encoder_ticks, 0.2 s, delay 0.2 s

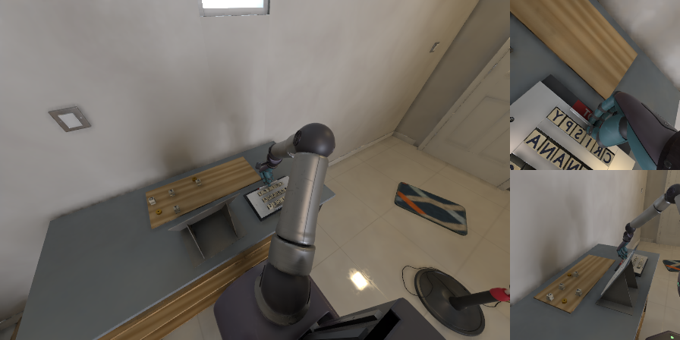R joints 48 52 21 84 -10 37 -35, 511 -271 797, -39 -2 -92, 91 11 -39, 2, tips 15 36 124, 20 53 125, 5 52 125, -12 48 120, -28 51 109. Torso joints 629. Base. Head -31 44. Camera 10 111 1519, 61 -37 -70, -51 -86 0
2594,2634,2284,3000,1939,2474,1648,2,15,36,124,20,53,125,5,52,125,-12,48,120,-28,51,109,629,0,0,2048,1698,2554

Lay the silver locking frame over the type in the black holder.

2596,2639,2290,3002,1931,2469,1653,9,15,31,123,21,58,125,4,57,125,-12,53,120,-28,56,109,628,0,0,2048,1698,2554
